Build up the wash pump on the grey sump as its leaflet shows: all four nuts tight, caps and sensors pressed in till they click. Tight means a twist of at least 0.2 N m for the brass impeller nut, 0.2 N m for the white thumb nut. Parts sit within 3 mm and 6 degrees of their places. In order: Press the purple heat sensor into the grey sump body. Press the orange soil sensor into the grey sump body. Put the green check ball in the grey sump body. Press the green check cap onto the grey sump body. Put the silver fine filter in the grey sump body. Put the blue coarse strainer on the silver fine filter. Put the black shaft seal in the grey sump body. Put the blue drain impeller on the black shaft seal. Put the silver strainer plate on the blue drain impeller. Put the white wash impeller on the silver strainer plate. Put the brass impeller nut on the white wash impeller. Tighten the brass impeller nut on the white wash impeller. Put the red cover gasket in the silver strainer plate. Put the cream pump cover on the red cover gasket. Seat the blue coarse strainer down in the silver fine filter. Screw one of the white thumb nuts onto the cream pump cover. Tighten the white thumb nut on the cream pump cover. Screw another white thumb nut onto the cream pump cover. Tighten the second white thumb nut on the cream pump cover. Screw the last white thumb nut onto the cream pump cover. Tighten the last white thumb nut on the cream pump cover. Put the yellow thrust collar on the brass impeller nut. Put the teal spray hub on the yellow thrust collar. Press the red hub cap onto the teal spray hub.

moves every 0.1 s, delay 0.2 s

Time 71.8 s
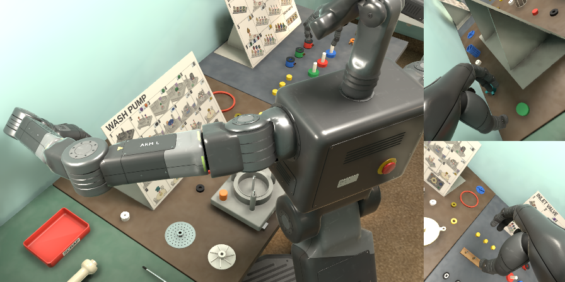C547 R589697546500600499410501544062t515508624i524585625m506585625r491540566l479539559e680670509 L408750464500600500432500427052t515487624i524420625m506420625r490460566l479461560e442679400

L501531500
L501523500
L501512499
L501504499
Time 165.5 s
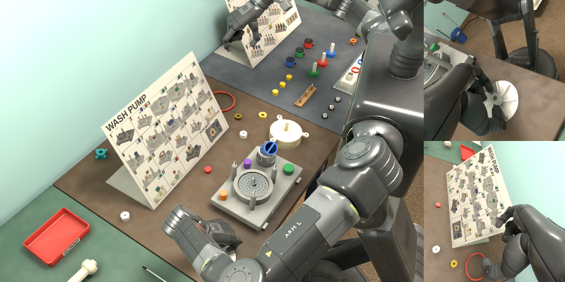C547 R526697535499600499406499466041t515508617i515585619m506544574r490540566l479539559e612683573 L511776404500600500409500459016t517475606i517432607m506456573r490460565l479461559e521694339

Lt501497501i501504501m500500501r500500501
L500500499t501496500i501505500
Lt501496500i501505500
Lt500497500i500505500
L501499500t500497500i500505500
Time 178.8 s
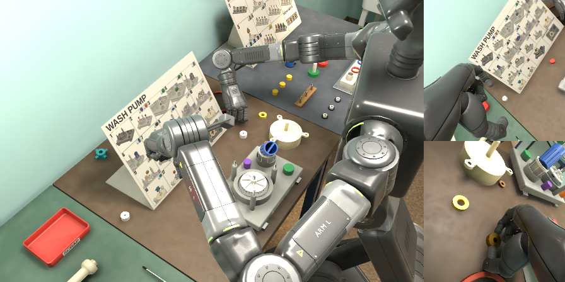C547 R527778541500600500542500409013t517527607i518565608m506543574r490540566l479539560e586711553 L482697418500600500549500413041t515492617i515415618m506457574r490460566l479461559e525668328

Rt500506497i501494496m500500497r500500497l501500497
Rt500507498m500500497r500500497
Rt500507498i501492497m500500497r500500497l501501497
Rm500500497r500500497
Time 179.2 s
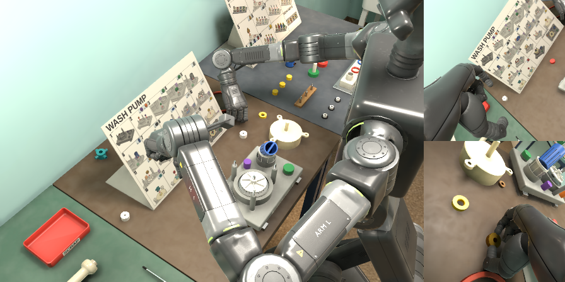C547 R527778541500600500542500409011t518528606i518564608m506544572r490540564l479539557e586711553 L482697418500600500549500413041t515492617i515415618m506457574r490460566l479461559e525668328

Rm500500497r500500497l500500498
Rm500500497r500500497l500500498
hold
R501498500m500500497r500501497l500501498
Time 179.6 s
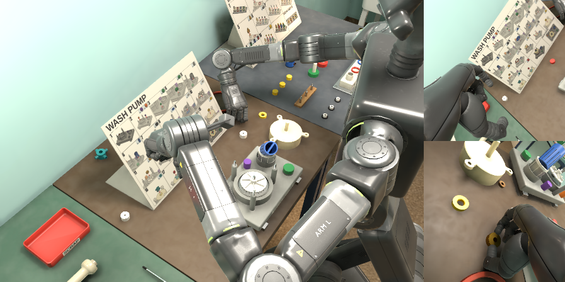C547 R527778541500600500542500409011t517528606i518564608m506544568r490540560l479540555e586711553 L482697418500600500549500413041t515492617i515415618m506457574r490460566l479461559e525668328

R501497500
R501494500m500500497l500501498
R501491500
R501489500m500501498r499501499l500501499
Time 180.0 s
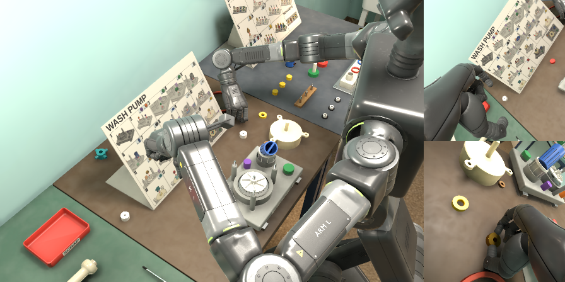C547 R527777541500600500542500409011t517528607i518564608m506544565r490541557l478541552e587710553 L482697418500600500549500413041t515492617i515415618m506457574r490460566l479461559e525668328

R501488500
R501487500
R501488500r500502499e502493505
R501492500
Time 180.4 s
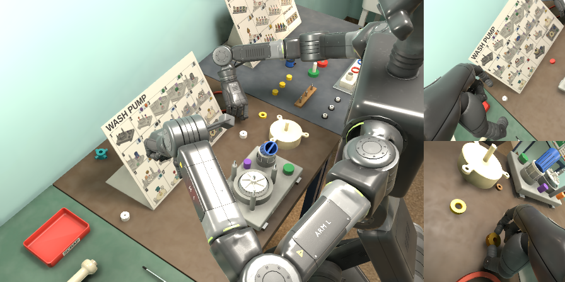C547 R527773541500600500542500409011t517528607i518564608m506545563r490542556l478542551e587709555 L482697418500600500549500413041t515492617i515415618m506457574r490460566l479461559e525668328

hold
hold
hold
R501484499
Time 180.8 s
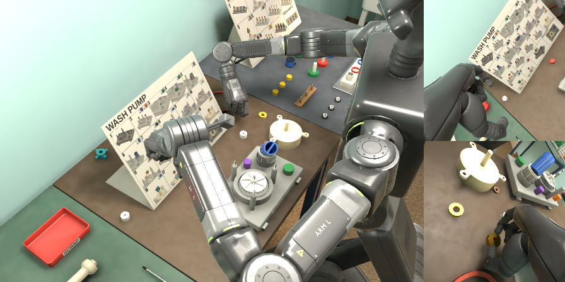C547 R527771541500600500542500409011t517528607i518564608m506545563r490543556l478542551e588708556 L482697418500600500549500413041t515492617i515415618m506457574r490460566l479461559e525668328

R501469497
R502461484
R503464469
R504470455
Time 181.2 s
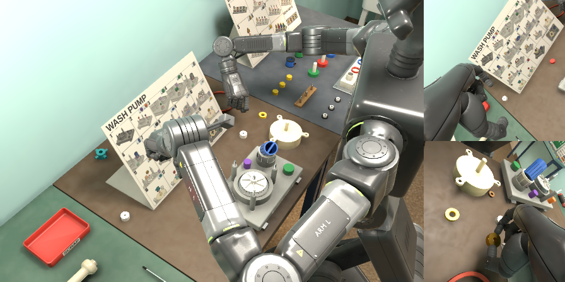C547 R527761539499600500542500409011t517528607i518564608m506545563r490543556l478542551e589705558 L482697418500600500549500413041t515492617i515415618m506457574r490460566l479461559e525668327

R504477448
R505483445500501500500
R505485445
R505485445
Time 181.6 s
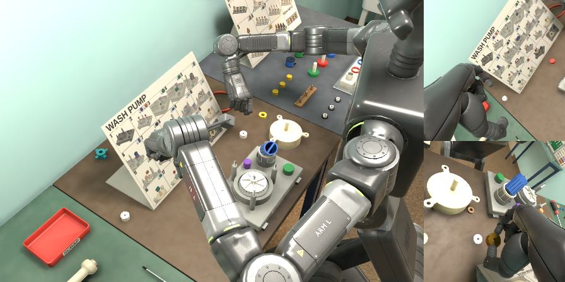C547 R529751519499600501542501409011t517528607i518564608m506545563r490543556l478542551e589707557 L482697418500600500549500413041t515492617i515415618m506457574r490460566l479461559e525668328

R505485444499500501500e486506488
R505485445e483505487
R505485445
R505486446
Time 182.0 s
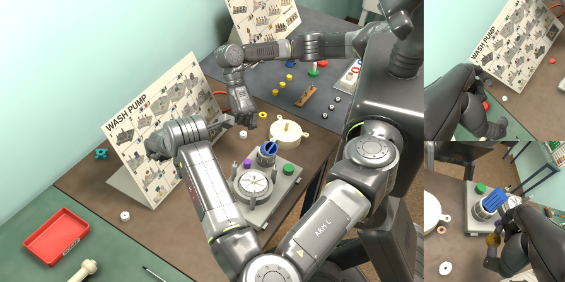C547 R530745496498600501541501409011t517528607i518564608m506545563r490543556l478542551e584710552 L482697418500600500549500413041t515492617i515415618m506457574r490460566l479461559e525667328

R504485446
R505485446
R505486445
R505493447500500501500
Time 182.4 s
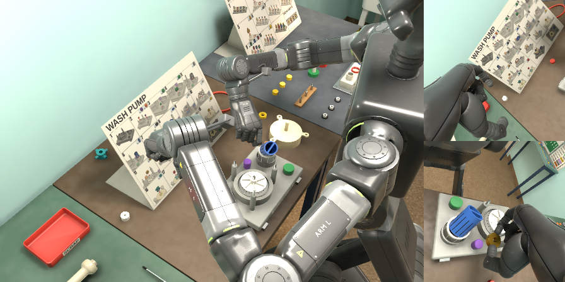C547 R532740474498600501541501409011t517528607i518564608m506545563r490543556l478542551e574712543 L482697417500600500549500413041t515492617i515415618m506457574r490460566l479461559e525668328

R504501451
R504515466
R503526481
R502529495
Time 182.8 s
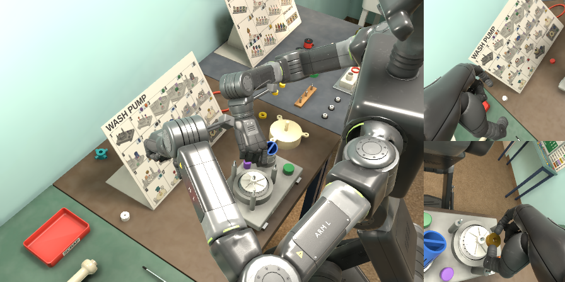C547 R533741454498600501541502409011t517528607i518564608m506545563r490543556l478542551e566715531 L482697417500600500549500413041t515492617i515415618m506457574r490460566l479461559e525668328

R502524500
R501513502
hold
hold
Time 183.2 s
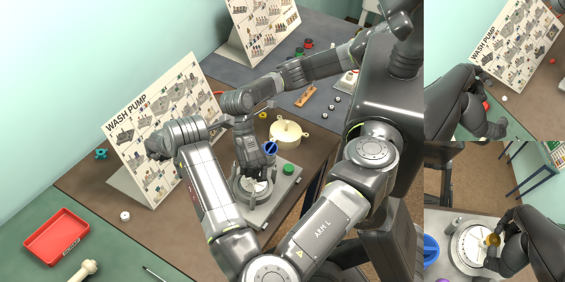C547 R534750453498600501541501409011t517528607i518564608m506545563r490543556l478542551e569719530 L482697418500600500549500413041t515492617i515415618m506457574r490460566l479461559e525668328

R501499500
hold
R502501501500500501500
R503502501
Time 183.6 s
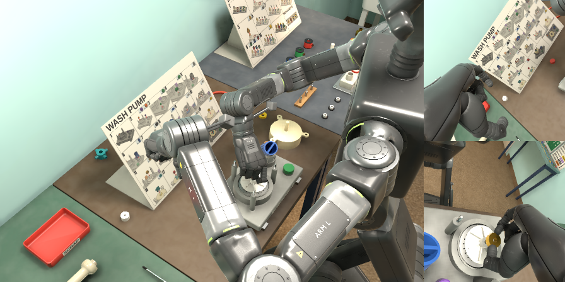C547 R533751453498600501541502409011t517528607i518564608m506545563r490543556l478542551e569719530 L482697417500600500549500413041t515492617i515415618m506457574r490460566l479461559e525668328

R502502501
R501501501
R501501501
R501501500
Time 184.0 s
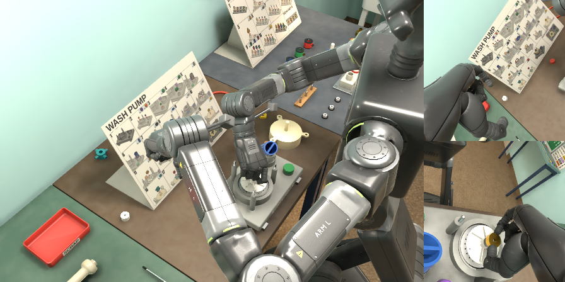C547 R534752453497600501541502409011t517528607i518564608m506545563r490543556l478542551e570720530 L482697417500600500549500413041t515492617i515415618m506457574r490460566l479461559e525668328

R501502500
R501502500
R502502501
R501502501
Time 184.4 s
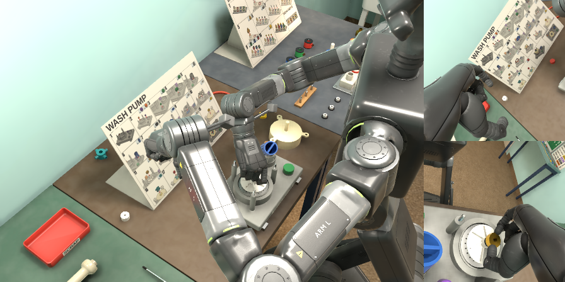C547 R534753453497600501541502409011t517528607i518564608m506545563r490543556l478542551e570720530 L482697417500600500549500413041t515492617i515415618m506457574r490460566l479461559e525668328

hold
R501500500
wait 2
Rt500503499i501496499
Rt499500500i500499500
Rt500499500i500501500
